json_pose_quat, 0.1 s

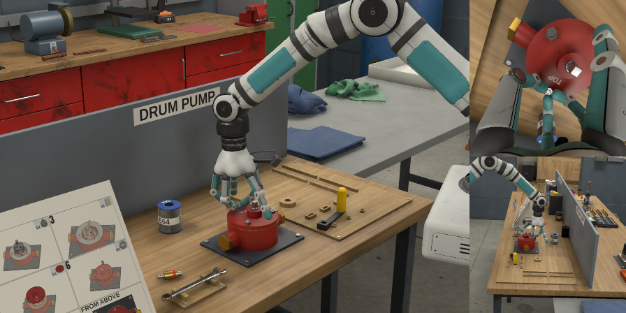R 633 15 918, -8 4 -100, 65 76 -3, 12, tips 0 -14 133, 99 -32 140, 9 11 133, -8 12 133, -99 -32 140. Base. Camera -1 1384 1613, 40 -85 -35, -91 -42 -1
{"arm": {"position": [0.633, 0.015, 0.918], "rotation": [0.044, -0.350, -0.936, -0.003], "gripper": 0.012, "thumb": [0.000, -0.014, 0.133], "index": [0.099, -0.032, 0.140], "middle": [0.009, 0.011, 0.133], "ring": [-0.008, 0.012, 0.133], "little": [-0.099, -0.032, 0.140]}, "base": [0.000, 0.000, 0.000]}

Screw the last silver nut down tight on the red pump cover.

{"arm": {"rotation": [0.044, -0.117, -0.992, 0.008], "gripper": 0.013, "index": [0.109, -0.036, 0.132], "middle": [0.010, 0.012, 0.133], "ring": [-0.008, 0.011, 0.133], "little": [-0.105, -0.034, 0.135]}}
